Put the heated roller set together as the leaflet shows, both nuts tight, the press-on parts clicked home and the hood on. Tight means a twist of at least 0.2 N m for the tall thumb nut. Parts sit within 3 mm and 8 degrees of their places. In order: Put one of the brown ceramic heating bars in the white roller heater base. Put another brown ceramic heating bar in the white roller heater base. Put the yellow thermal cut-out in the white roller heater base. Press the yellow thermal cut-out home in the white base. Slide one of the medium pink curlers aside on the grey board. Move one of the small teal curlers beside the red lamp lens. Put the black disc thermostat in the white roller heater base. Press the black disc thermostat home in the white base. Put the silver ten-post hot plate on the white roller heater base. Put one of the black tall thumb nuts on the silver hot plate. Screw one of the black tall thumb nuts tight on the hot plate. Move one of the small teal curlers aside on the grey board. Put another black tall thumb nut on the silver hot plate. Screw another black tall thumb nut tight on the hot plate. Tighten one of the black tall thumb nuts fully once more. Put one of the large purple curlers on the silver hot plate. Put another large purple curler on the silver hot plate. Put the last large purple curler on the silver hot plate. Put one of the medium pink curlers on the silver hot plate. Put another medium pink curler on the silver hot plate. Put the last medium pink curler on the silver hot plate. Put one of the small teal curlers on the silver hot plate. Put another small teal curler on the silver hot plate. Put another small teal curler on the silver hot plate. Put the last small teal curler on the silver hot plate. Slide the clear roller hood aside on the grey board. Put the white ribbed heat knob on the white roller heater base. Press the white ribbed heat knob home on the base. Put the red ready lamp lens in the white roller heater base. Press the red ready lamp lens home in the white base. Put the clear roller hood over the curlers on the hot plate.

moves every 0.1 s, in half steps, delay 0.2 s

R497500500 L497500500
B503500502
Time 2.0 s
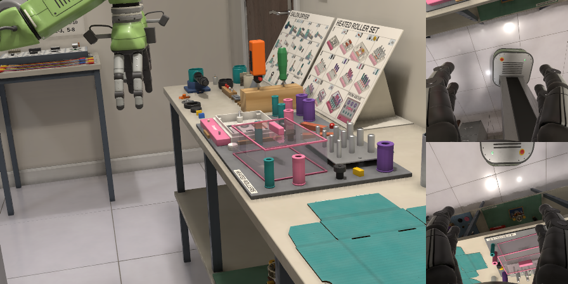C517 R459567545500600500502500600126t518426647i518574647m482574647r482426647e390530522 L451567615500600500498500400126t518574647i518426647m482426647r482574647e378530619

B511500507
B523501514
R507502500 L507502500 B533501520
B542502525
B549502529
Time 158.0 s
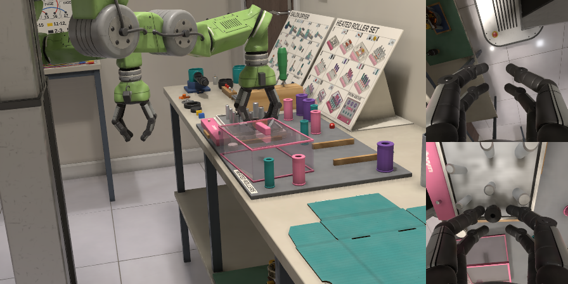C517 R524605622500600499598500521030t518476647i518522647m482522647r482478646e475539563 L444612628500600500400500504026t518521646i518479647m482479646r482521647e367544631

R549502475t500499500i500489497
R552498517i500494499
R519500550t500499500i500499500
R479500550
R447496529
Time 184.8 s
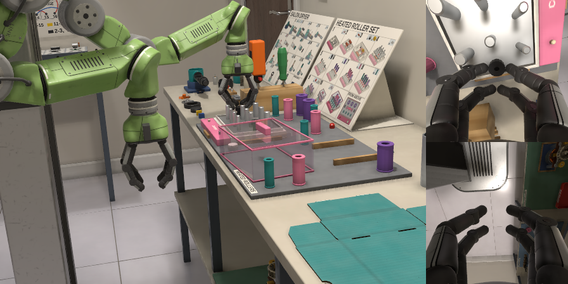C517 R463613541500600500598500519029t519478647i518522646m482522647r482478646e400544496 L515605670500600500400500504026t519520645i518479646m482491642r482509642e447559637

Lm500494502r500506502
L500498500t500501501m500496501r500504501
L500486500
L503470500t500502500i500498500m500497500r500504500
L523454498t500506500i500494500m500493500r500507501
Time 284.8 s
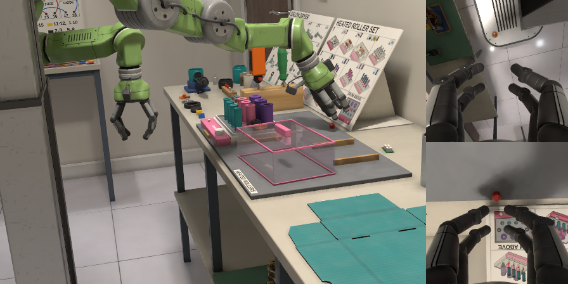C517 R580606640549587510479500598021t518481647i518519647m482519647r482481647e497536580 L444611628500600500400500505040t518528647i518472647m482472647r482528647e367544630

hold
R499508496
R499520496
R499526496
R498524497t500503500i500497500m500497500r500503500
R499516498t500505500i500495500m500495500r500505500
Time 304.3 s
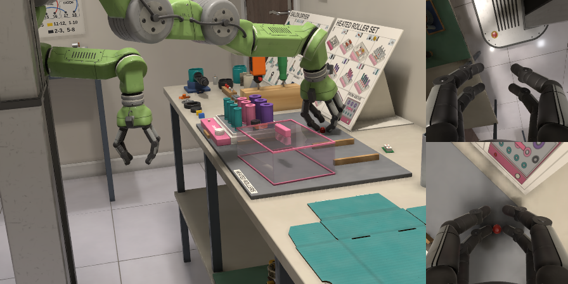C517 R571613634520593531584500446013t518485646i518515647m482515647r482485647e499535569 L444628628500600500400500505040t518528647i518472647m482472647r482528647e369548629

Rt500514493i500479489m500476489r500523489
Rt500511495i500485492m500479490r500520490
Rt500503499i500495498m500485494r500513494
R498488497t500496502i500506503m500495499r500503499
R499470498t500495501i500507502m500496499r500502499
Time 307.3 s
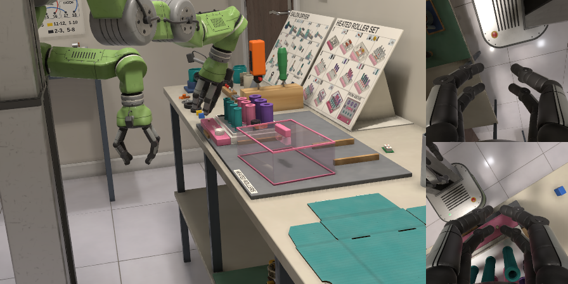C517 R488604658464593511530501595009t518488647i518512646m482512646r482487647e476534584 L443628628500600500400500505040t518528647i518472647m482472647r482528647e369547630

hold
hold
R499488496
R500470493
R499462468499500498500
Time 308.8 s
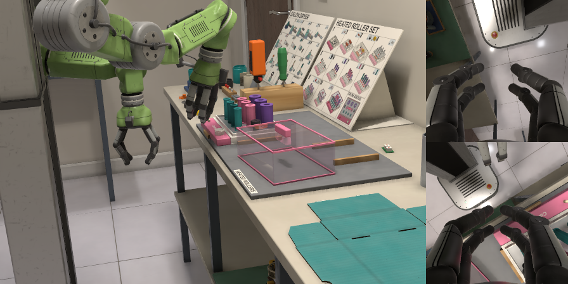C517 R487598612476597509531499595009t518488647i518512646m482512646r482487647e456545541 L443628628500600500400500505040t518528647i518472647m482472647r482528647e369547629

R497506386493498490500e443510430
R495508387493500490500e437504437 Le500498500
R495508387494500492500
R495506387494500492500e429520453 Le499508506
R494506386493500490500e427534467 Le500502503
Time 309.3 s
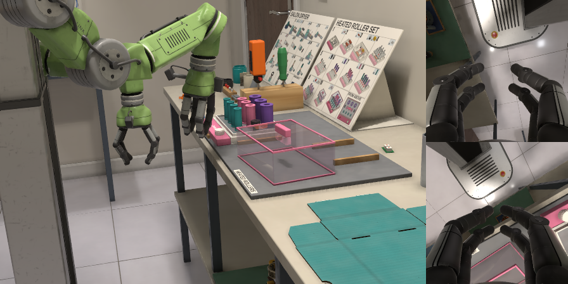C517 R486600581485599506530499595009t518488647i518512646m482512646r482487647e439547522 L443628628500600500400500505040t518528647i518472647m482472647r482528647e369547629

R491510388493500490500
R481516391494500492500
R457524406494500492500
R431534429494500492500
R421538451495500494500
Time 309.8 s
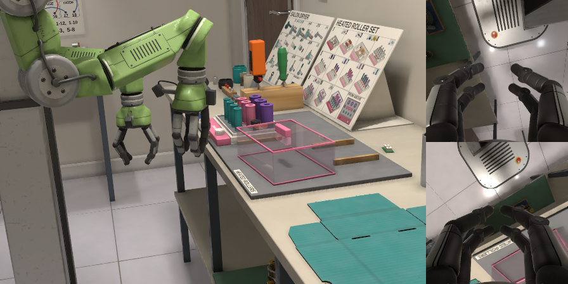C517 R484602554493600503530499595009t518488647i518512646m482512646r482487647e421551517 L443628628500600500400500505040t518528647i518472647m482472647r482528647e369547629

R423536469496500495500
R443530482496498495500
R462520488
R481510494499500498500
R494504499e496504484
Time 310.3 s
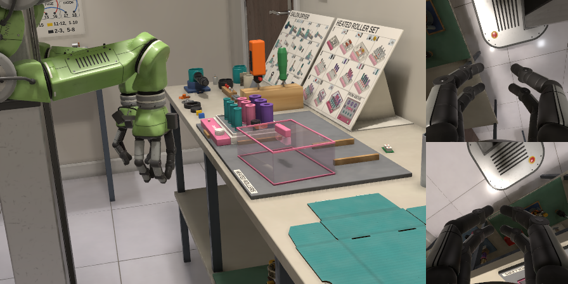C517 R465611542499600500530500595009t518488647i518512646m482512646r482487647e400545503 L443628628500600500400500505040t518528647i518472647m482472647r482528647e369547629

Re496510501
hold
hold
R500500500
L503500500
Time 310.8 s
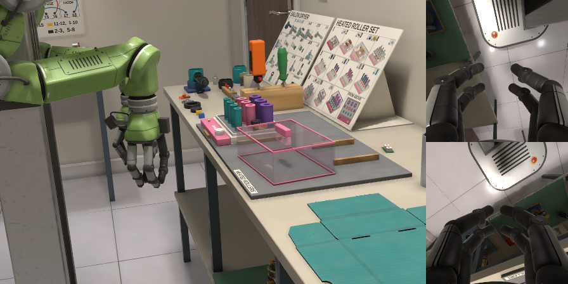C517 R463612541500600500530500595009t518488647i518512646m482512646r482487647e400544497 L443628628500600500400500505040t518528647i518472647m482472647r482528647e369547629

Re500498500 L504498502500502500500t500497500i500504500m500503500r500497500e501514492
Re495506506 L512490503500510500500t500494500i500506500m500505500r500495500
L521480505501522502500i500506500m500505500r500495500
L532464507501538502500t500494500i500506500m500505500r500495500
L542454507500552500500t500498500i500502500m500502500r500498500
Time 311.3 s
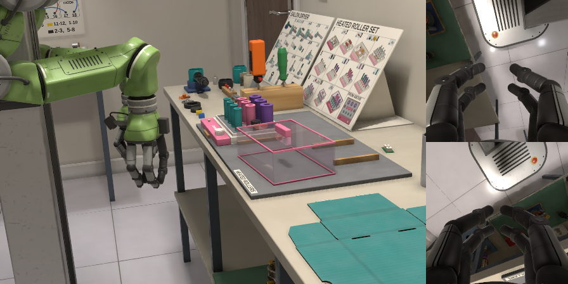C517 R462612541500600500530500595009t518488647i518512646m482512646r482487647e400544497 L444627628500600500400500508034t518525647i518475647m482474647r482526647e369549628

Re500498500 L545450507500560500500t500492497i500511496m500510497r500490497e539530489
Re495506506 L545452507501562502500t500498500i500501500m500502500r500498500
L543454508501562502500t500495499i500507498m500506498r500493498
L542454507500562500500t500502501i500496501m500498501r500502501
L539456506500562500500i500497501
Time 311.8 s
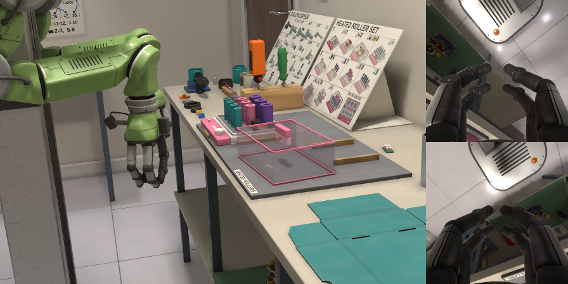C517 R463612541500600500530500595009t518488647i518512646m482512646r482487647e400544497 L456614630501600500419500558018t518517646i518484646m482483646r482518646e380556625

L539458506501562502500
L539458506500562500500
L538460505500562500500
L536462506502562499500
L536462506502562499500
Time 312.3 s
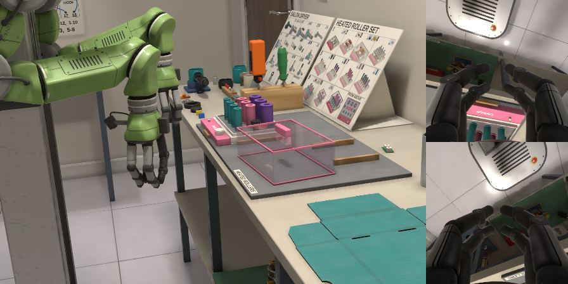C517 R463612541500600500530500595009t518488647i518512646m482512646r482487647e400544497 L465603632501600500459500591021t518519646i518481647m482481646r482519646e391557625

L536462506500562500500
L538466505499562498500
L543478506499562498500
L549490507500562500500
L552494507500562500500
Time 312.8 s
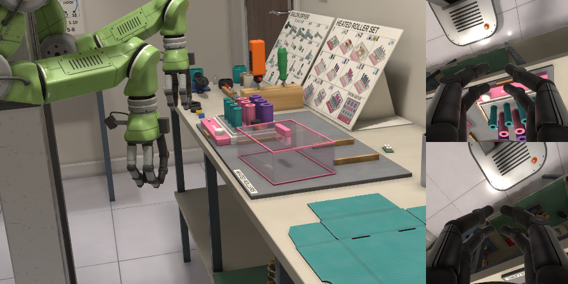C517 R463612541500600500530500595009t518488647i518512646m482512646r482487647e400544497 L475593633502600500517500599021t518519646i518481647m482481646r482519646e402553625

L552496507500562497500
L551496505500562497500
L549496507499562498500
L549494507499562498500
L552496507499560498500
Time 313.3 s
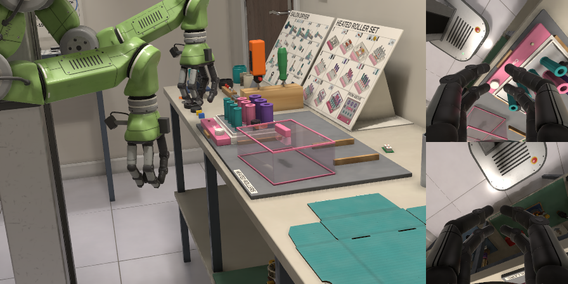C517 R463612541500600500530500595009t518488647i518512646m482512646r482487647e400544497 L491591635501600498574501568022t518519646i518481647m482481646r482519646e418549627

L552496507499560498500
L551496505499562498500
L551496505499562498500
L552494507498562497500
Re500498500 L552494507498560497500e549496507
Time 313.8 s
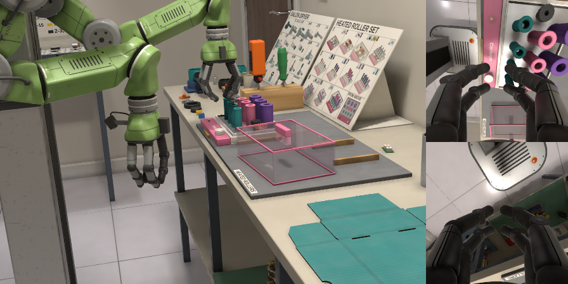C517 R463612541500600500530500595009t518488647i518512646m482512646r482487647e400544497 L503590636499600497598501521022t518519646i518481647m482481646r482519646e430546629

Re495506506 L552496507500560497500e552496507
L553496506500562497500e552486507
Re496506505 L553496506499562498500e553484506
L555496507499560498500
L556496506499560498500
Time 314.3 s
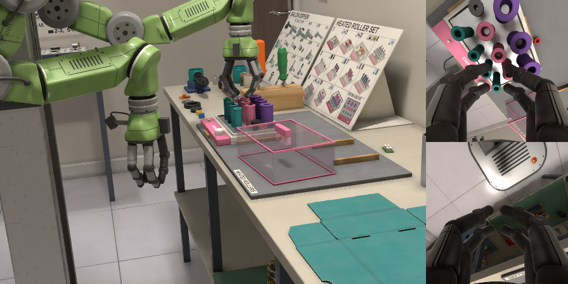C517 R463612541500600500530500595009t518488647i518512646m482512646r482487647e400544497 L519589638498600496591501458022t518519646i518481647m482481646r482519646e448541631

L559496507499562498500
L559500507499562498500
L562506507500562497500
L562512507500562497500
L559526507499560498500
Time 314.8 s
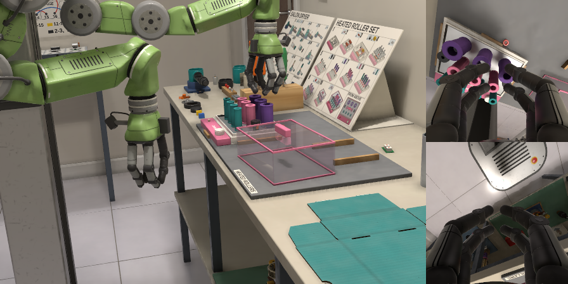C517 R463612541500600500530500595009t518488647i518512646m482512646r482487647e400544497 L535589640495600497552500415022t518519646i518481647m482481646r482519646e465536633

L555540507500556500500
L538556505500542497500
L521564502500522497500
L506554501500508497500
L498536501
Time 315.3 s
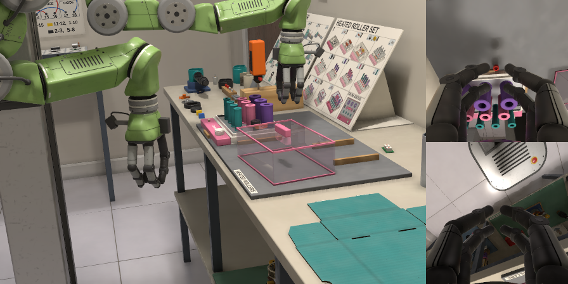C517 R463612541500600500530500595009t518488647i518512646m482512646r482487647e400544497 L549597642493600499508500400022t518519646i518481647m482481646r482519646e476534634

L496518501
L498506501
hold
hold
hold
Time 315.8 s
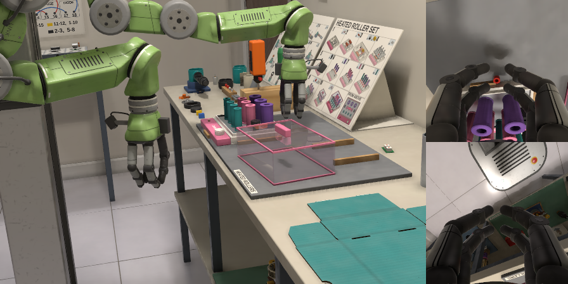C517 R463612541500600500530500595009t518488647i518512646m482512646r482487647e400544497 L550606642494600500504500400022t518519646i518481647m482481646r482519646e477538634

hold
hold
L497498502
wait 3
L490510497499496498500
L482520496499494498500
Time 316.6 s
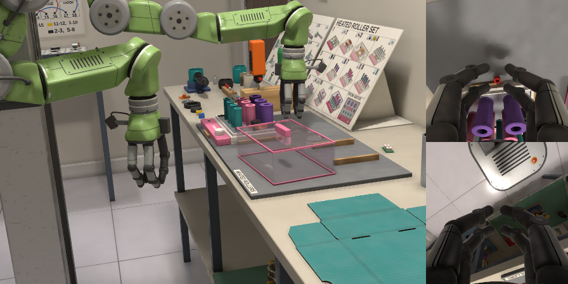C517 R463612541500600500530500595009t518488647i518512646m482512646r482487647e400544497 L550606642494600500504500400022t518519646i518481647m482481646r482519646e477538634

L486528498
L494532499500498500500
L497526500
L498516501
L498508501
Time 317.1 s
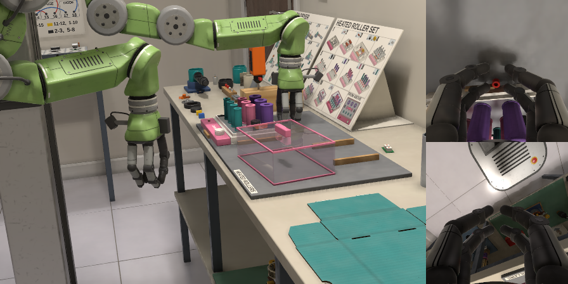C517 R463612541500600500530500595009t518488647i518512646m482512646r482487647e400544497 L548613642495600499508500400022t518519646i518481647m482481646r482519646e475542634

hold
hold
Lt500498500i500503500m500502500r500498500
Lt500496500i500505500m500504500r500496500
Lt500496500i500505500
Lt500496500i500504499m500504500r500496500
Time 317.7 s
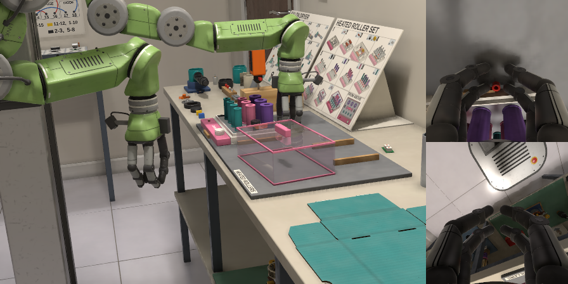C517 R463612541500600500530500595009t518488647i518512646m482512646r482487647e400544497 L548615642495600499508500400019t518518646i518482647m482482646r482518646e475542634

Lt500499500m500501500r500499500
Lt500493498i500511496m500510497r500490497
Lt500487494i500521491m500520491r500480491
Lt500482491i500526486m500527486r500473486
Lt500489494i500516491m500523488r500477488
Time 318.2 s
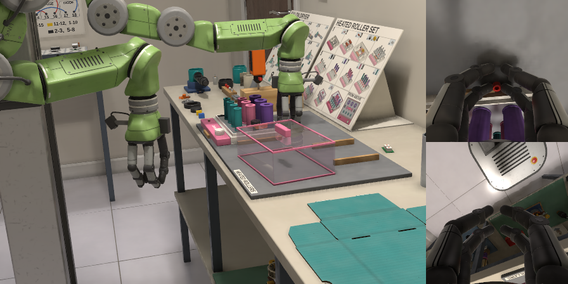C517 R463612541500600500530500595009t518488647i518512646m482512646r482487647e400544497 L548615642495600499508500400002t518510645i518492644m482487646r482513646e475542634

Lt500496498i500506497m500514494r500486494
Lt500504501i500496502m500504499r500496499
Lt500505501i500493502m500502499r500498499
Lt500504501i500494502r500498499
Lt500499500i500501500m500507498r500493498
L499496498t500491496i500512494m500517493r500484493
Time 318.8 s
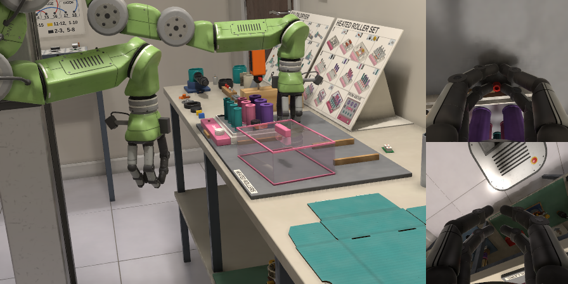C517 R463612541500600500530500595009t518488647i518512646m482512646r482487647e400544497 L548615642495600499508500400003t518511645i518492644m482486646r482513646e475542634

L499492498t500484492i500523487m500527486r500473486
L498488501t500485493i500521488m500528485r500472485
L498484501t500493497i500510495m500519491r500481491
L500476503500498497500t500501500i500501500m500509496r500491496
L500470507501492492500t500506502i500493503m500502499r500498500
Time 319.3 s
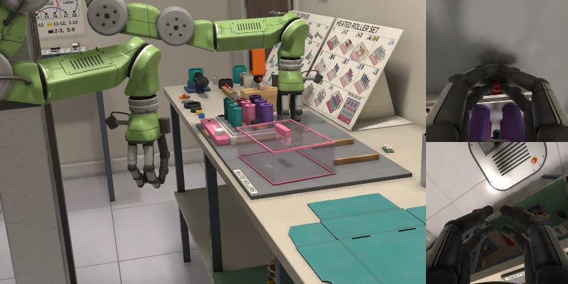C517 R463612541500600500530500595009t518488647i518512646m482512646r482487647e400544497 L548613642495600499508500400000t518507643i518497642m482488646r482512645e475542634

L504472522504480478500
L507480537507466465500r500498499
L508488541511460460500t500494498i500507497m500512495r500488495
L509494540514458458500t500486494i500518490m500522489r500478489
L511496539517458458500t500483491i500524486m500528485r500472485
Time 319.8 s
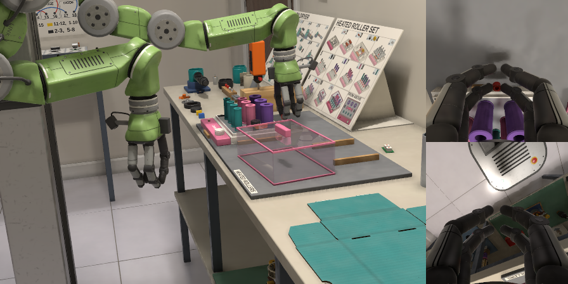C517 R463612541500600500530500595009t518488647i518512646m482512646r482487647e400544497 L549607646510599503523500403006t518513645i518491645m482486646r482514646e466545634

L511498536521458460500t500490494i500515491m500524488r500476488
L512498533524458461500t500497498i500505498m500514494r500486494
L512498533528456463500t500505502i500495503m500504499r500496499
L512500533532456465500t500506502i500492503m500502499r500498499
L513500532534458468500m500502499r500498499
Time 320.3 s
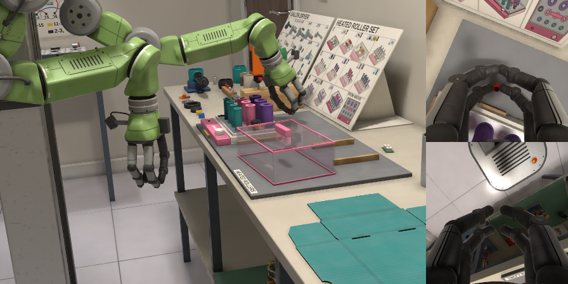C517 R463612541500600500530500595009t518488647i518512646m482512646r482487647e400544497 L553605658540587529559500419000t518508643i518497642m482488645r482512645e452555631

L515500534536458472500t500495498i500506497m500513495r500488495
L517500534539456475500t500485493i500520489m500524488r500476488
L518504536541456478500t500478488i500530481m500535479r500465479
L520506538543458481500t500485491i500521486m500531482r500469482
L519514533538464485500t500492496i500512494m500522489r500478489
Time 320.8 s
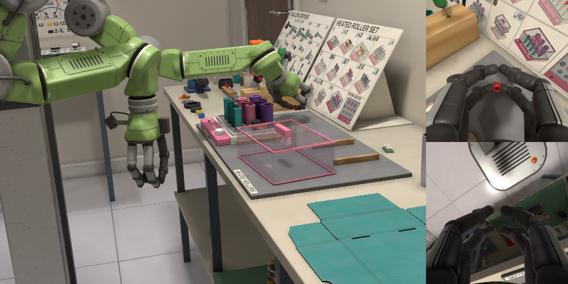C517 R463612541500600500530500595009t518488647i518512646m482512646r482487647e400544497 L557604670539556574589500454000t518508643i518497642m482488645r482512645e459559627

L514520527532470489500t500499499i500502499m500513495r500487495
L507522517519482496500t500506502i500492503m500503499r500497499
L502522506506494498500t500507502i500491503m500502499r500498499
L497514502t500505502i500493503m500502499r500498499
L496502501500500500500t500493497i500509496m500515493r500485493
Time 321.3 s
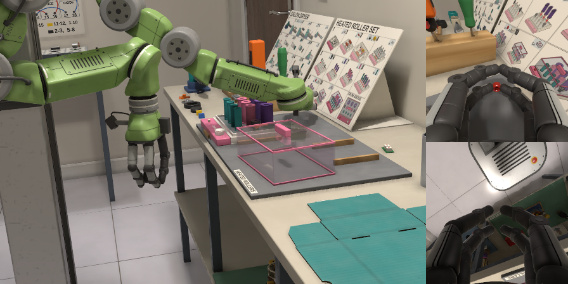C517 R463612541500600500530500595009t518488647i518512646m482512646r482487647e400544497 L561608677521530593598500478000t518510643i518495642m482487646r482513646e479554624

Lt500481490i500526485m500529484r500470484
L500500500t500473484i500536474m500540472r500460472
Lt500481489i500526482m500536477r500464477
Lt500488494i500517490m500529485r500472485
Lt500495497i500508496m500520491r500481491
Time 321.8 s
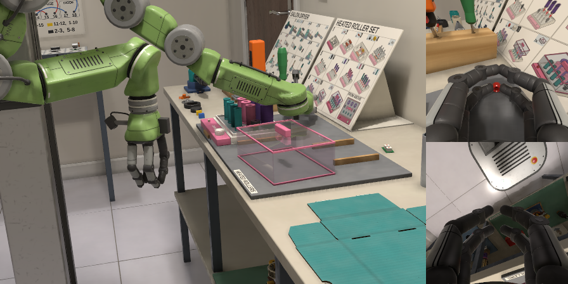C517 R463612541500600500530500595009t518488647i518512646m482512646r482487647e400544497 L561610677521529593598500478000t518507642i518498641m482488645r482512645e481553624

Lt500502500i500499501m500511496r500490496
Lt500508503i500490504m500502500r500499500
Li500490504
Lt500501501i500498501m500507498r500493498
Lt500486493i500518490m500524488r500476488
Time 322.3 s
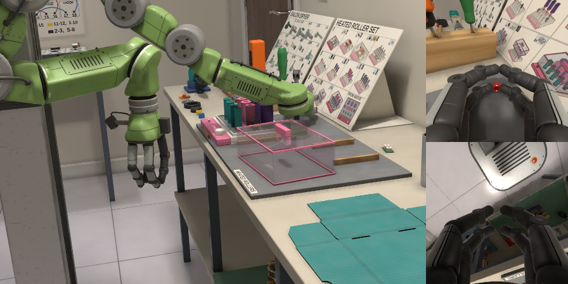C517 R463612541500600500530500595009t518488647i518512646m482512646r482487647e400544497 L561610677521529593598500478004t518513644i518492643m482487646r482513646e481553624

Lt500475486i500534478m500537476r500463477
Lt500477486i500530478m500539473r500461474
Lt500485492i500521487m500533480r500468481
Lt500492496i500512494m500524488r500476488
Lt500498499i500503499m500515493r500485493
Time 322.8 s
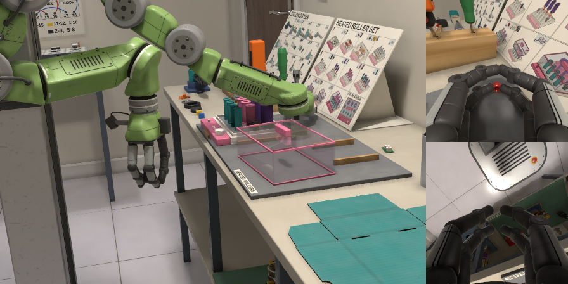C517 R463612541500600500530500595009t518488647i518512646m482512646r482487647e400544497 L561610677521529593598500478000t518508642i518497641m482488645r482512645e481553624

Lt500505502i500494503m500506498r500495498
Lt500508503i500490504m500502500r500499500
Lm500502499
Lt500494498i500507497m500515494r500485494
Lt500480490i500525485m500529483r500470483
Lt500472483i500536474m500540472r500459472
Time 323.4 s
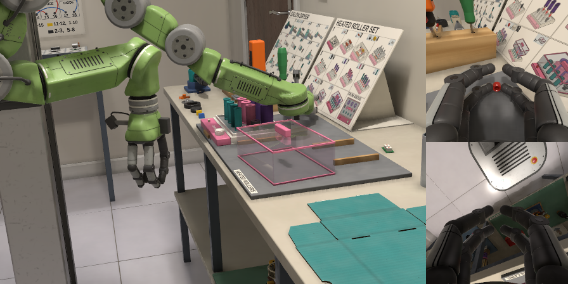C517 R463612541500600500530500595009t518488647i518512646m482512646r482487647e400544497 L561610677521529593598500478010t518515645i518489645m482487646r482514646e481553624

Lt500482489i500525482m500536476r500463476
Lt500489494i500516490m500528484r500471484
Lt500496498i500507497m500520491r500480491
Lt500502501i500498501m500511496r500489496
Lt500509503i500489505m500501500r500498500
Lr500498499
L498500501t500502501i500496502m500506498r500494498
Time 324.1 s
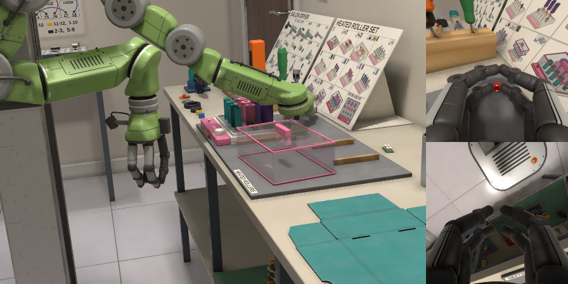C517 R463612541500600500530500595009t518488647i518512646m482512646r482487647e400544497 L561610677521529593598500478000t518510643i518496642m482487646r482513646e481553624

L498504501t500487494i500517491m500522489r500478489
L498506501t500475486i500533478m500536477r500464477
L497508500t500474485i500534475m500541471r500459471
Lt500483490i500524484m500535477r500464477
Lt500490494i500515491m500528485r500472484
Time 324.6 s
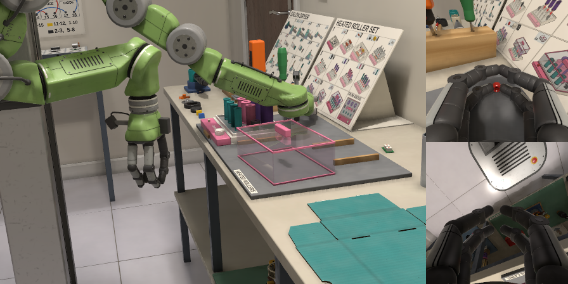C517 R463612541500600500530500595009t518488647i518512646m482512646r482487647e400544497 L561611678521529593598500478000t518507641i518497640m482488645r482512645e482553624

L498500501t500493496i500511494m500524488r500476488
Lt500501499i500501499m500514493r500486493
Lt500512503i500485505m500499500r500501500
Lt500517504i500477506m500492501r500509501
Lt500514504i500480506m500491502r500509502
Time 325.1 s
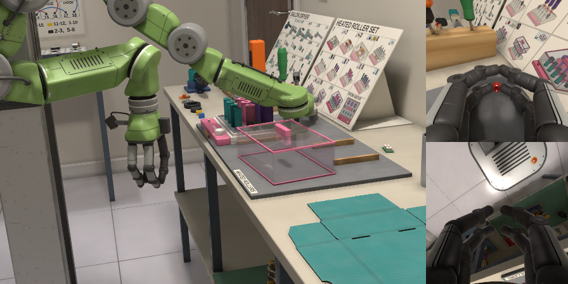C517 R463612541500600500530500595009t518488647i518512646m482512646r482487647e400544497 L561612677521529593598500478000t518509642i518496641m482487645r482512645e483552624

Lt500506502i500490502m500492501r500508501
Lt500500501i500498501m500497501r500503501
hold
Li500501500
Lt500499500r500499500
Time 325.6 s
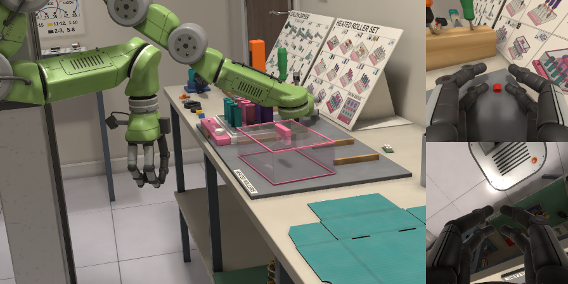C517 R463612541500600500530500595009t518488647i518512646m482512646r482487647e400544497 L561612678521529593598500478032t518524646i518476647m482479647r482522647e483552624

Lt500499500i500502500
hold
L498498501496500501500t500499500
L499494506481498504500
L500490507469498508500t500499501i500501500
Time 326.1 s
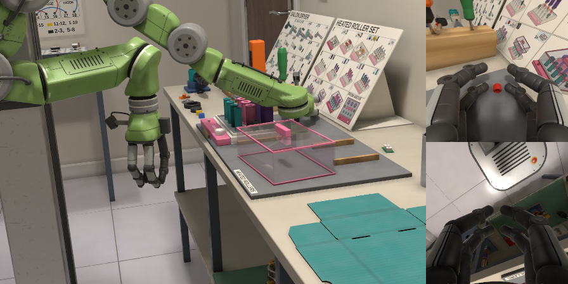C517 R463612541500600500530500595009t518488647i518512646m482512646r482487647e400544497 L561612678521530593598500478028t518522646i518478647m482479647r482521647e482553624

L500488507466500507500t500499501
L500488507465500506500t500499500
L500488510463498507500
L501490509464498508500
L500492507466498507500
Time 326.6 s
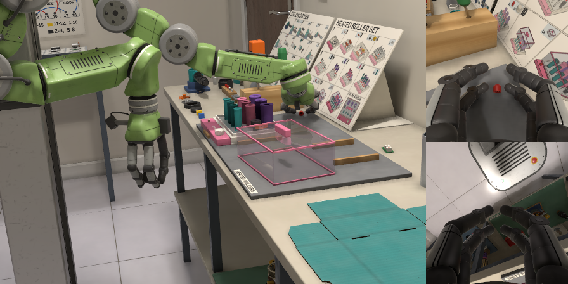C517 R463612541500600500530500595009t518488647i518512646m482512646r482487647e400544497 L561610679516559579598500480026t518521647i518479647m482479647r482521647e477552629

L500492507465498506500
L501494509463498507500
L501496509463498507500
L500498507463500507500
L499500508463500507500
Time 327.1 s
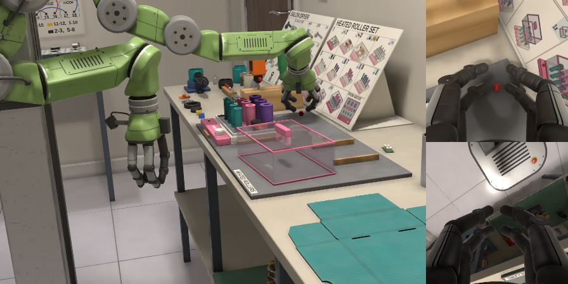C517 R463612541500600500530500595009t518488647i518512646m482512646r482487647e400544497 L562610681511583555598500481026t518521647i518479647m482479647r482521647e479547636

L501500509465498506500
L500502507466498507500
L499500506465498506500
L497502507463498507500
L499502508463500507500
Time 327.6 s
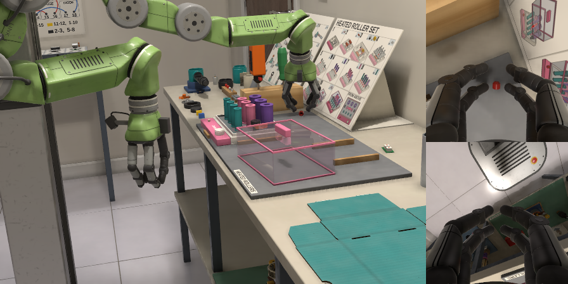C517 R463612541500600500530500595009t518488647i518512646m482512646r482487647e400544497 L562611681504597524598500483026t518521647i518479647m482479647r482521647e486539645

L500500507471500504500
L498500501484498502500
hold
L497496500
hold
